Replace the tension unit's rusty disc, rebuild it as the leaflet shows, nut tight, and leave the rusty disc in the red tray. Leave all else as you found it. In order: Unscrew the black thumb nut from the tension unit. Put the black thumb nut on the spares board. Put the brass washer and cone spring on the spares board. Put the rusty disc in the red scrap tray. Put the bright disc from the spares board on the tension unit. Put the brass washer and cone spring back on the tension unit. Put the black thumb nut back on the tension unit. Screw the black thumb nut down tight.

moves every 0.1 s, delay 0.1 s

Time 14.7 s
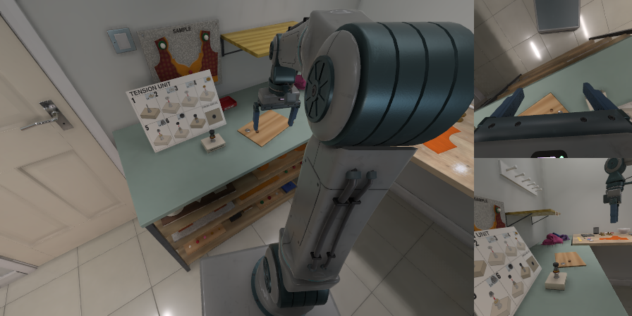C548 R531600373500600500402500481110e530521287

hold
B505500500
B517500500
B534500500
B549500500
B558500500
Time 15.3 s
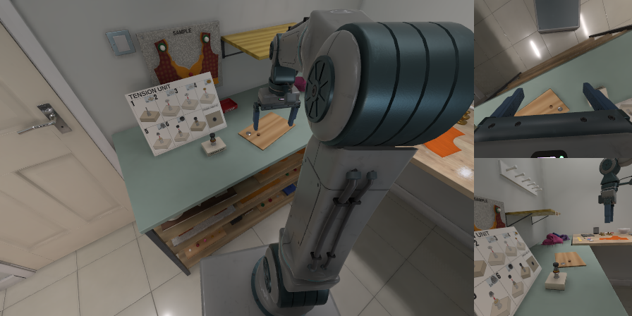C548 R531600373500600501402500481110e530521285

B559500500
B553500500
B541500500
B525500500
hold
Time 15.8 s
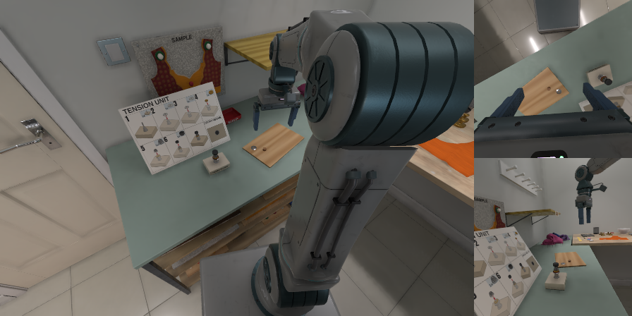C549 R531600373500600500402500481110e530521285

hold
hold
hold
hold
hold
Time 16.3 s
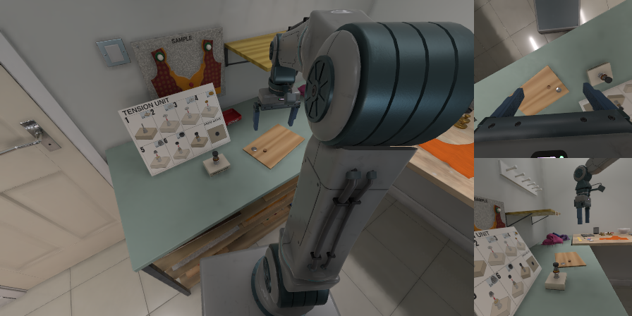C548 R531600373500600500402500481110e530521287

R489500500500508500500
R476500501500516500500
R460501502500520500500
R450502502500521500500
R445504502500521500500
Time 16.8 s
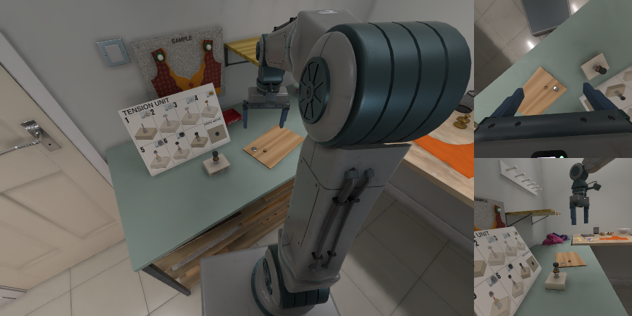C548 R520600374500600500400500502110e528521288

R444507502500521500500
R445512502500520501500
R446517502500520501500
R451523502500521500500
R458528501500521500500
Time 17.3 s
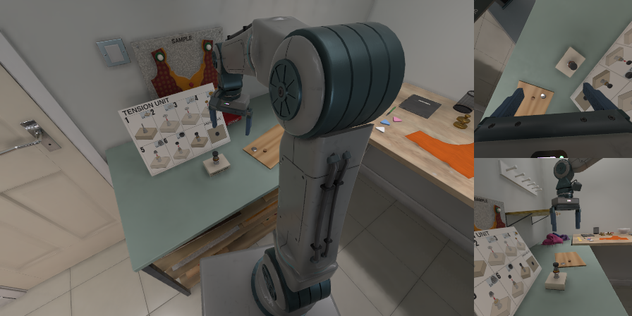C548 R493606375500600500407500537110e522523294

R468529501500521500500
R478527501500521501500
R487521501500521500500
R493515500500519500500
R497507500500512500500
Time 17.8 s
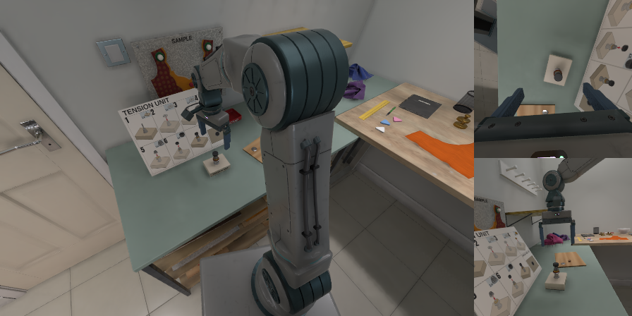C548 R480619375501600500426501567110e515526302

hold
hold
R500499500
hold
hold
R500509502500508500460
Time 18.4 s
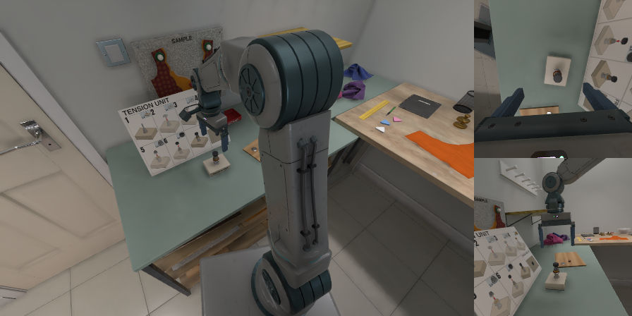C548 R479620375500600500431500573110e514526303

R500520504501516500460
R500531506500521500460
R500535507500521500480
R500534507500521500500
R499529506501520500500
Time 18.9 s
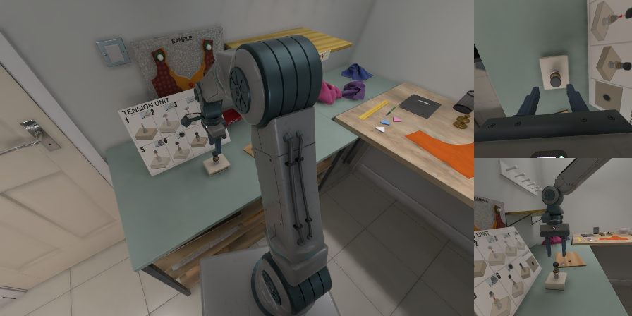C548 R479632378500600500454500589050e511529307

R500520504501520500500
R500513503500522500500
R500506502500532500500
R500503501500542500500
R500500500500548500500
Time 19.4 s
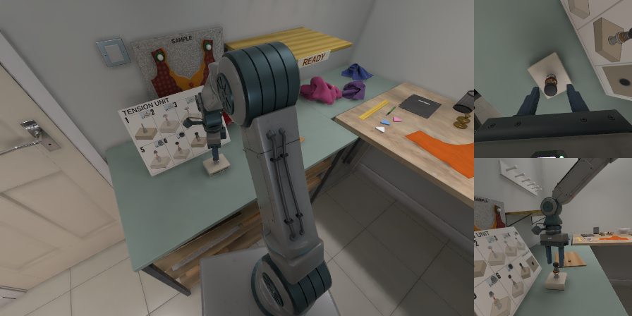C548 R479640380500600500498500600050e507532311

R500500500500549500500
R500499500500549500500
R500500499500546500500
R500500500500534500500
R500500500500519500500
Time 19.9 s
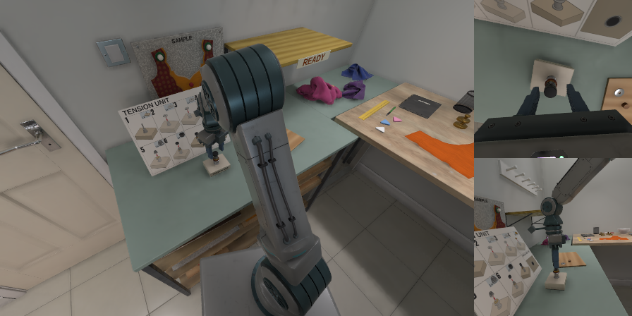C548 R479640379500600500571500570050e502533309

R500500500500508500500
hold
hold
hold
R499500498500500500485
R498501497500500500470
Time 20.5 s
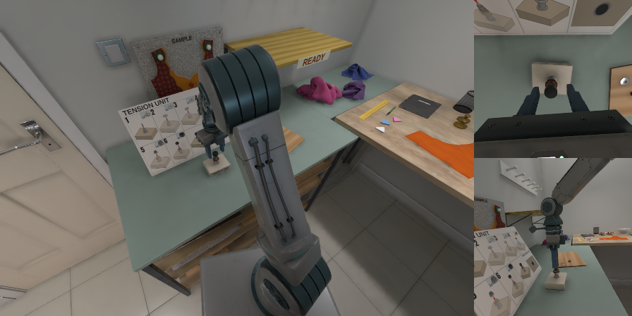C548 R479640379500600500579500562050e500533309

R498501497
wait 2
R500501499500499500496
R500502499
R500503499500494500500
R500504499500475500500
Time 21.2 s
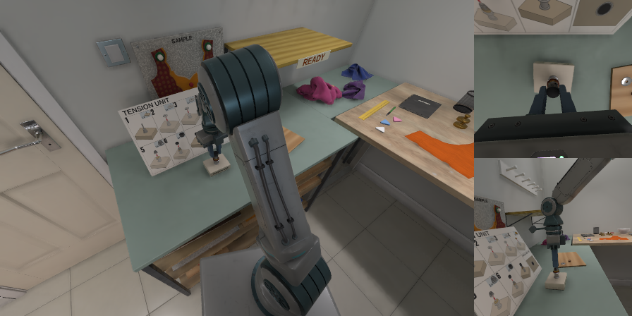C548 R479640379500600500578500562023e500533308

R500504499500454500500
R500504499500442500500
R500504499500439500500
R500504499500439500500
R500504499500439500500
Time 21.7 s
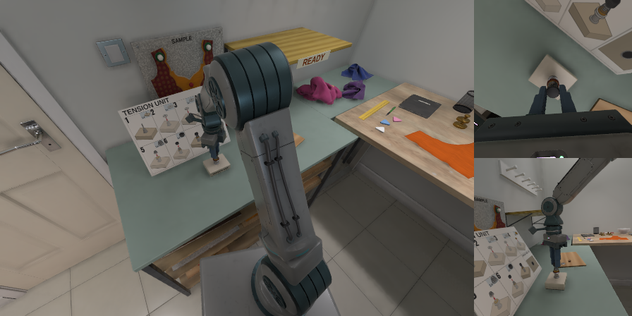C548 R478640379500600501519500598023e504532310

R500504499500439499500
R500504500500438499500
R500504500500438500500
R500503500499439500500
R500503500499439500500
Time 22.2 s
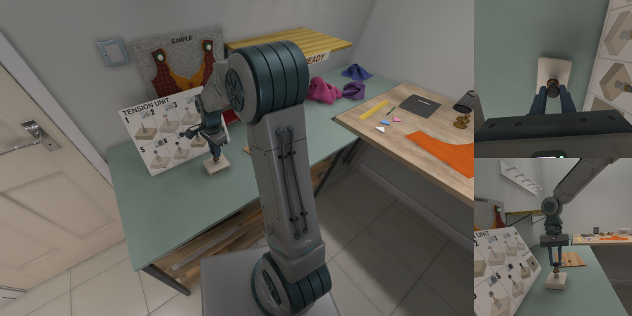C548 R478640379500600501425500566023e510532313

R500503500499439500500e515502509
R500503500500438500500
R500503500500438500500
R500502500500439500500
R500502500499439500500
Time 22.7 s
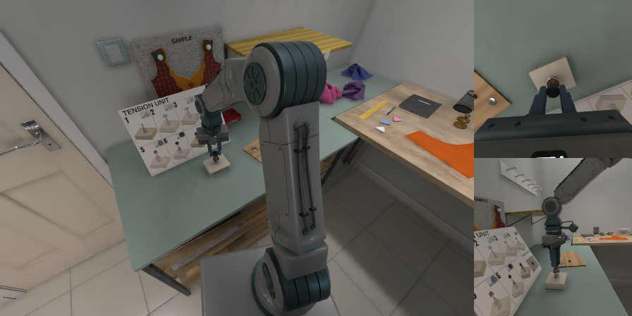C548 R478640379500600501405500469023e517532316

R500502500499439500500
R500502500500438500500
R500502500500438500500
R500502500500439500500
R500502500500439500500
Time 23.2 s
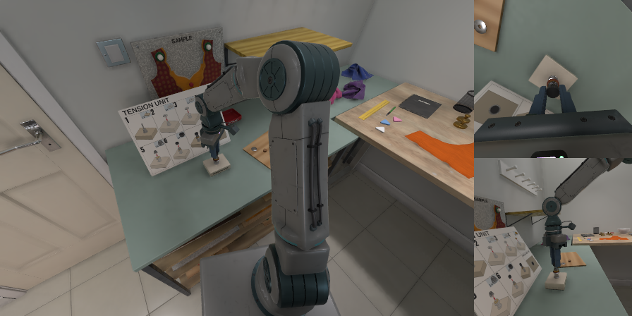C548 R478640379500600500479500402023e523533319

R500502499500439500500e518507512
R500502499500438500500
R500502499499438500500
R500502499499439500500
R500502499499439500500
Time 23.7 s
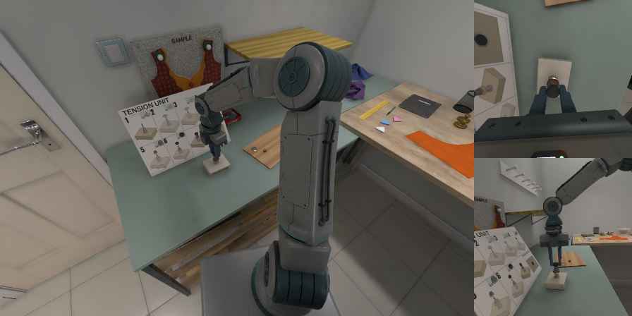C548 R478640379500600501573500432023e531536324

R500502499499439500500
R500502499499438500500
R501502499499438500500
R501502499499442500500
R501502499499462500500
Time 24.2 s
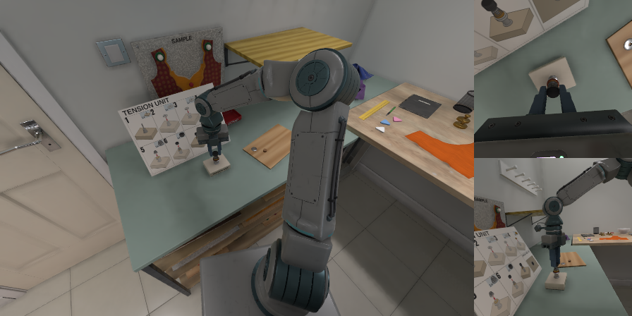C548 R478640379500600501596500529023e540541330

hold
hold
R501502499500499500500
hold
hold
R501502499499502500512
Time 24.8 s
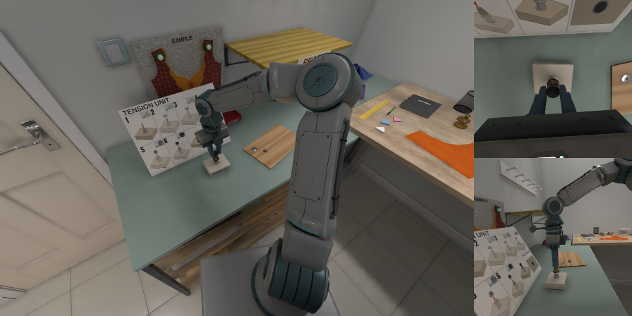C548 R478640379500600501581500559023e543543332

R501501499499507500500
R501501499499526500500
R501501499500546500500
R500501500500558499500
R499500500500560499500
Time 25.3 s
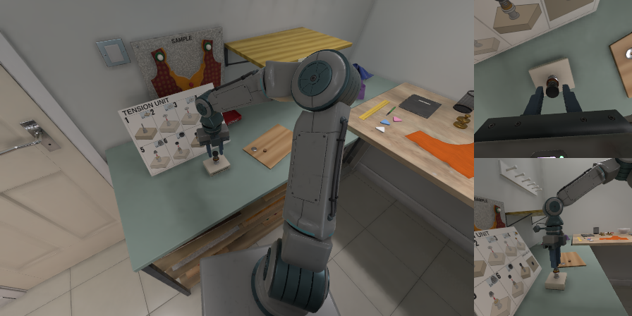C548 R479640379500600500598500520035e540541330

R500500500500560500500
R500499500501560500500
R501499500500560500500
R500499500500560500500
R500500500500560500500
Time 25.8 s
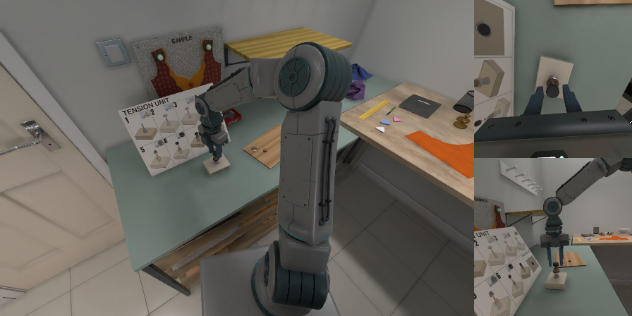C548 R479640379500600500567500426035e531536324

R500500500500560500500
R500500500500560500500
R500500500500560500500
R500500499500560499500
R500500500500560499500
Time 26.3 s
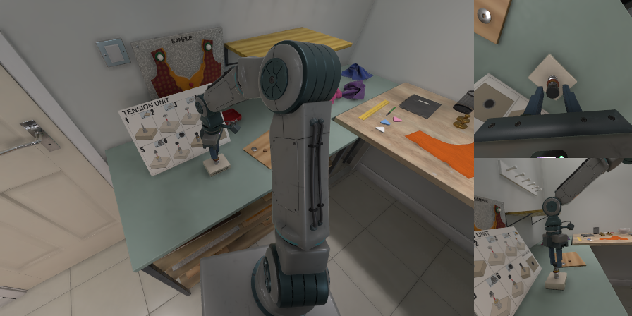C548 R478640379500600500471500404035e523533319

R500500500500560500500e490498495
R500500500500560500500
R500500500500560500500
R499500500500561500500
R500500500500561500500
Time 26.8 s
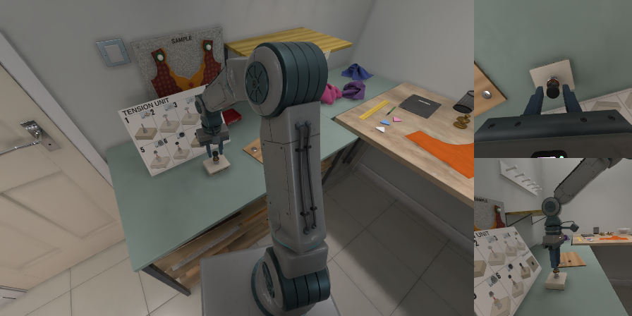C548 R478640379500600500403500476035e517532316

R501499500500560500500
R500499500500560500500
R500500500500560500500
R500501500500560500500
R500500500500560500500
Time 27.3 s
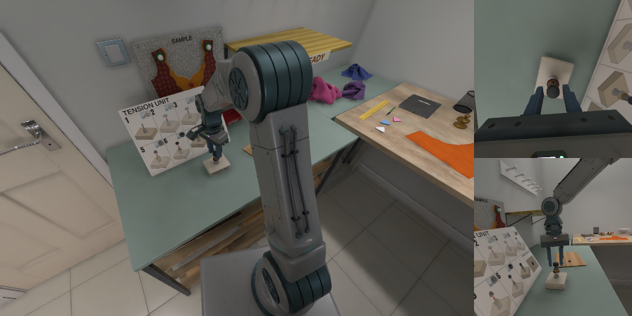C548 R479640379500600500430500572035e511532313

R500500500500560500500
R500500500500560499500
R500500500500560499500
R500500500500560500500
R500500500500560500500
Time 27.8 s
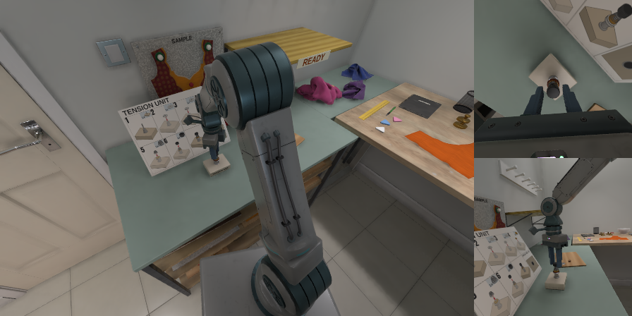C548 R478640379500600500526500597035e505532310

R500500500500556500486
R499500500500535500500
R500500500500509500500
R500500499500477500500
R500500499500454500500
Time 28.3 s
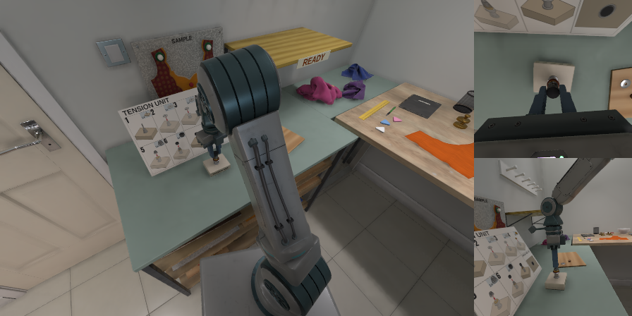C548 R478640379500600500574500567023e500533308

R500500499500442500500
R501500499500439500500e516498507
R501500499500439500500
R501500500500440500500
R501500500500440500500
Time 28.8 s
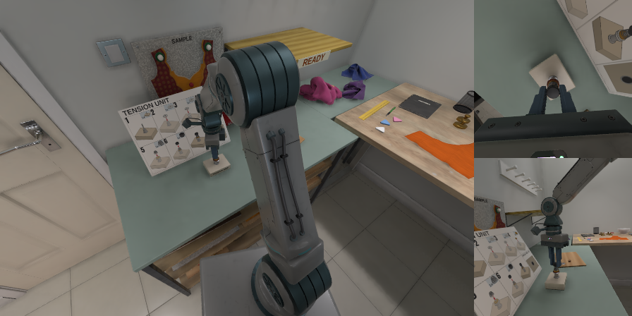C548 R478640379500600500485500599023e506532311

R501500500500440500500
R500500500500440500500
R500500500500440500500
R500500500499440500500
R500500500499439500500
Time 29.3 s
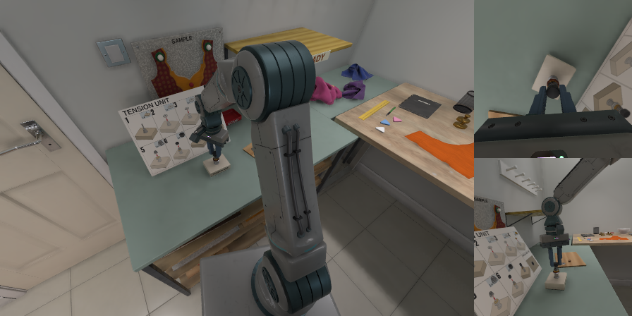C548 R478640379500600501408500538023e512532313

R500500500500439500500
R500500500500440500500
R500500500500440500500
R500500500500440500500
R500500500500440500500
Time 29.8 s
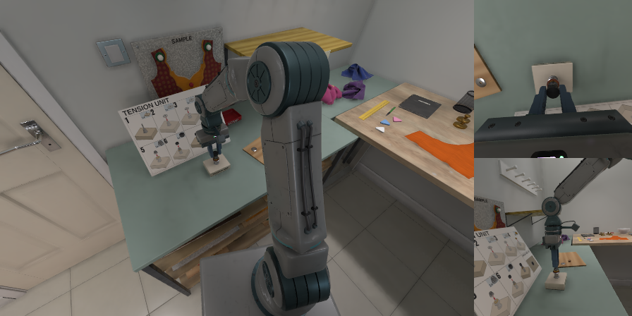C548 R479640378500600501420501440023e517532316

R500500500499440500500e516504509
R500500500499440500500
R500500500499440501500
R500500500500439501500
R500500500500439500500
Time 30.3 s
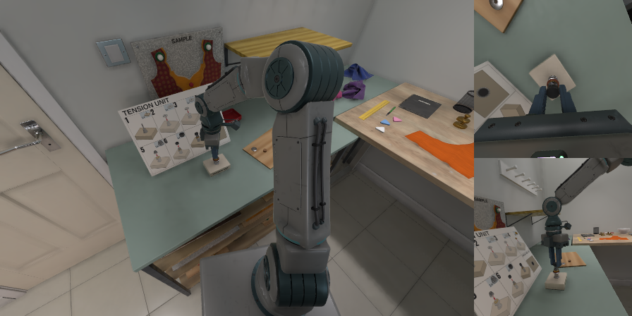C548 R479640379500600500511500401023e525534320

R500500500500440500500
R500500499499440500500
R500500499499440500500
R500500499500440500500
R500500499500440500500e520511513
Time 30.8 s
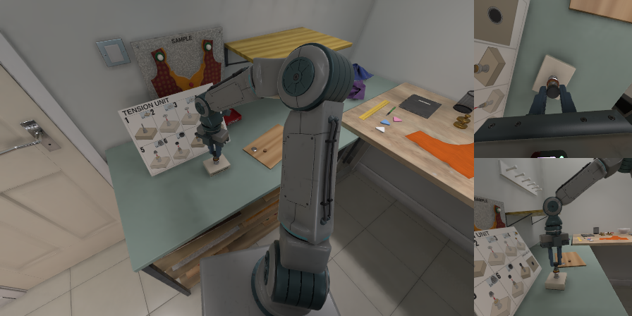C548 R478640379500600500591500459023e532537325

R500500499499440500500
R501500499499440500500
R501500499499444500500
R501500499499463500500
R501500499499484500500
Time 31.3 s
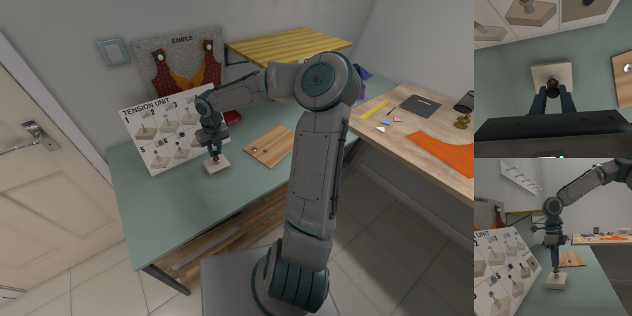C548 R478640379500600501584499554023e542543331

hold
hold
R501499499500503500511
R501499499500508500500
R501499499500527500500
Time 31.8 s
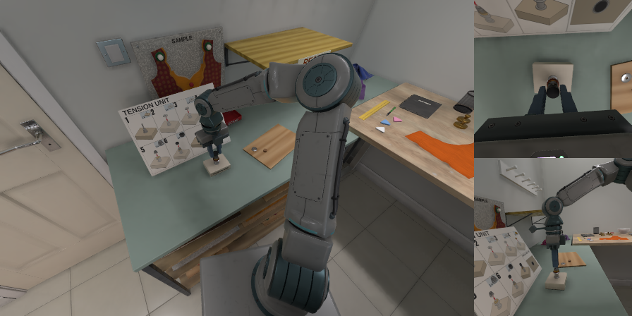C548 R479639378500600501582499558034e543544332

R499500500500546501500
R499500501500558500500
R500500500500560500500
R500500500500560500500
R500500500500560500500
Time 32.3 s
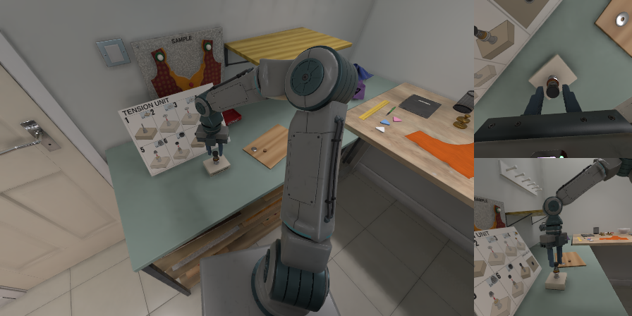C548 R479640379500600500598500479034e536539327

R500499500500560500500
R500499500500560500500
R500500500500560500500
R500500500500561499500
R500500500500561499500
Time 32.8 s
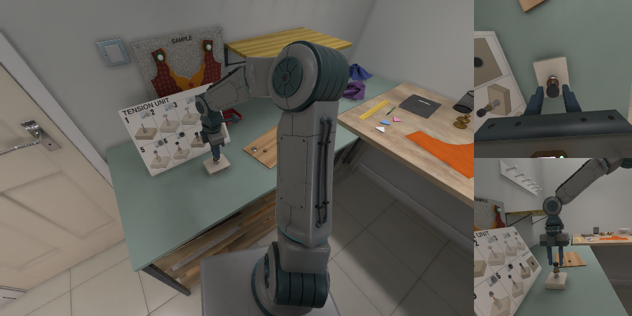C548 R478640379500600500532500405034e528535322

R500499500500560500500
R501500500500560500500
R501500500500560500500
R500500500500560500500
R499500500500560500500
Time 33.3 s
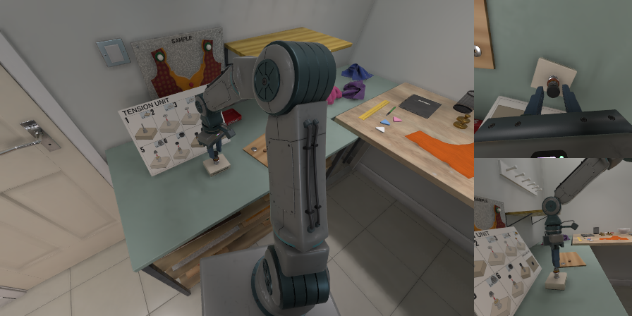C548 R479639379500600500435500424034e520533318

R500500500500560499500
R500500500500560499500
R500499500500560500500
R500499500500560500500
R500500500500560500500e492499495
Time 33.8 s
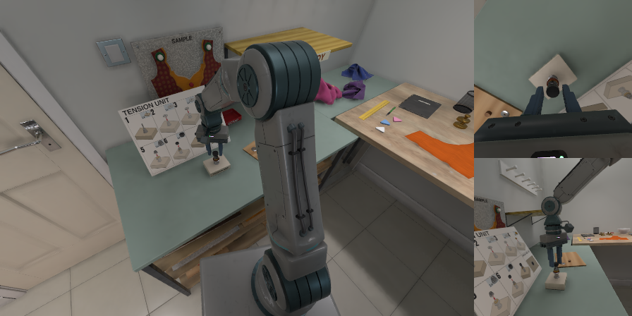C548 R479639379500600500402500517034e514532314

R500501500500560500500
R500500500500560500500
R500500499500560500500
R500500499500560500500
R500500500500560500500
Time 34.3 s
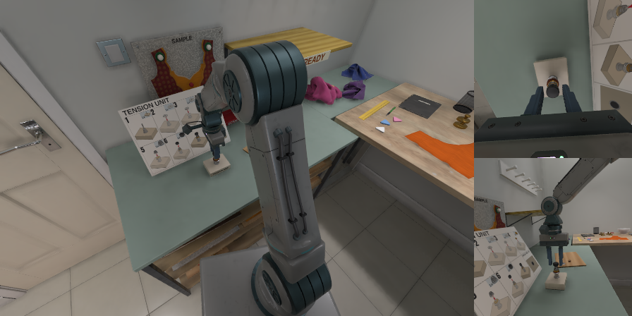C548 R479639379500600500464500593034e509532312

R500500500500560500500
R500500500500560499500
R500500500500561499500
R500500500500556500487
R500500500500535500500
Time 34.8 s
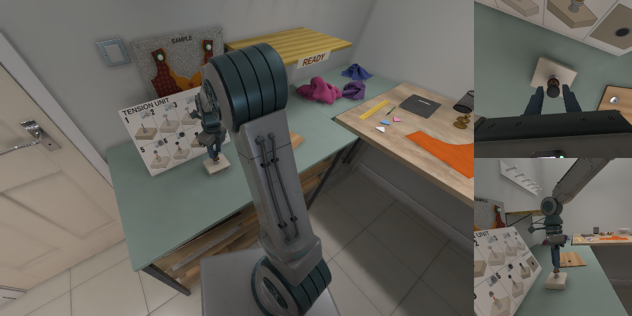C548 R478639379500600500562500578034e502532309

R500500500500509500500
R500500500500477500500
R500499500500454500497
R500499500500442500500
R500499500500440500500
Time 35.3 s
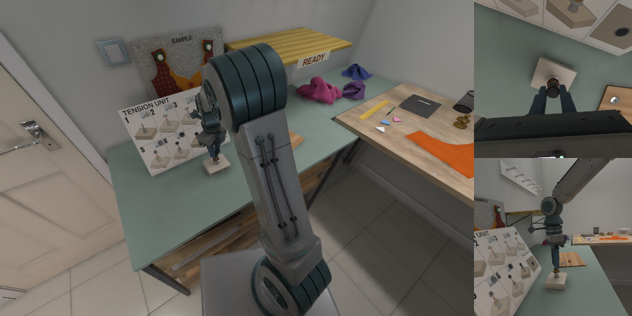C548 R478639379500600500546500589023e502532309

R500499500500440500500
R501499500500440500500
R501499500500440501500
R501499500500440501500
R500499500500439500500e515500507
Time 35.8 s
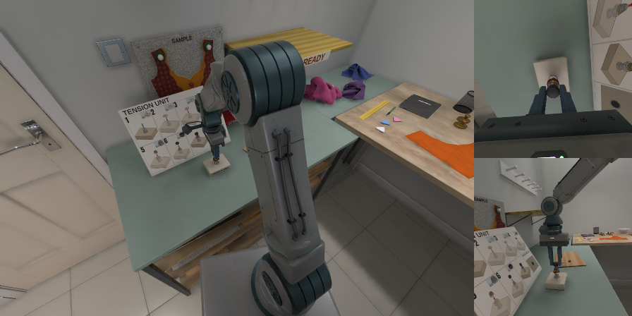C548 R479639378500600500447500585023e508532311

R500499500500439500500
R500499501500440500500
R500499501500440500500
R500499501500440500500
R500499501500440500500
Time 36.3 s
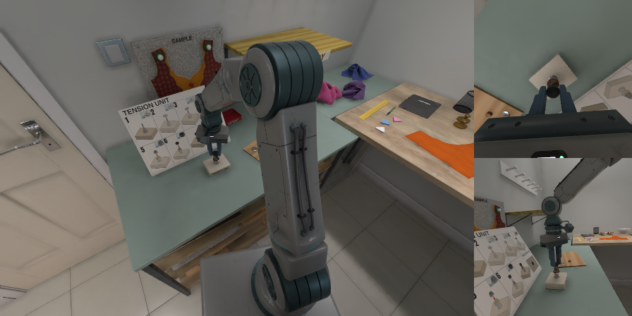C548 R479639378500600500400500497023e515532315

R500499501500440500500
R500499501500440500500
R500499501500440500500
R500499500500440500500
R500499500500439500500
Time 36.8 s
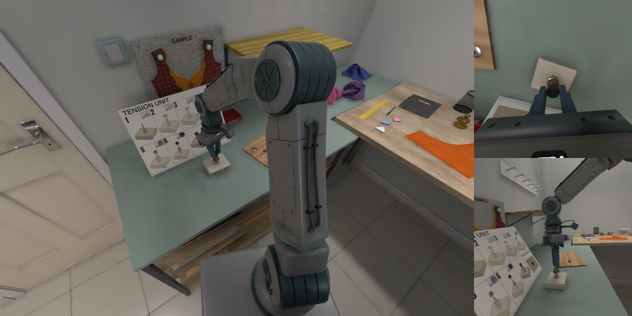C548 R479639378500600500451500413023e520533318

R500499500500439500500
R500499500499440500500
R500499500499440500500e518506511
R500499500499440500500
R500500500500440501500
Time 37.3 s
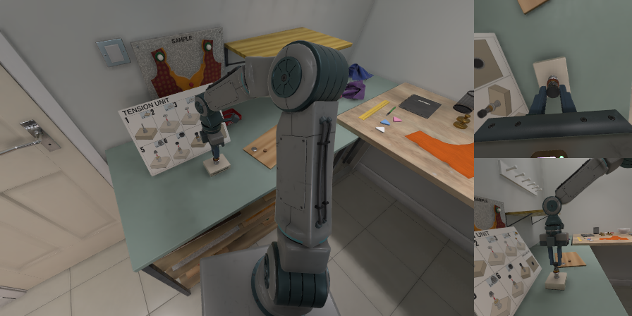C548 R479639379500600500550500413023e527535322

R500500500500440501500
R500500499499440500500
R500500499499440500500
R500500499499440500500
R500500499500439500500
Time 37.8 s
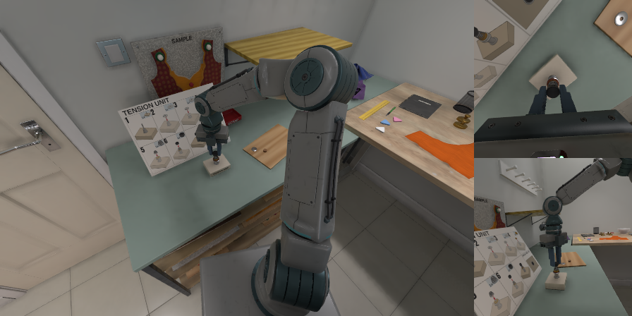C548 R478639379500600500600500499023e536539327

R501500499500443500500
R501500499499463500500
R501500499499485500500
hold
hold
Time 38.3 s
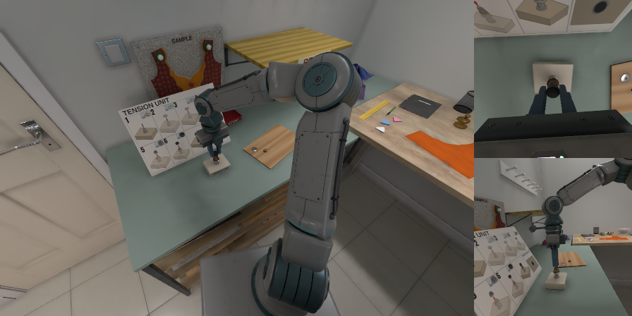C548 R478639379500600501581500559023e542543331

R501500500499502500511
R501500500500508500500
R500500499500527500500
R499500499500546500500
R499499500500558500500
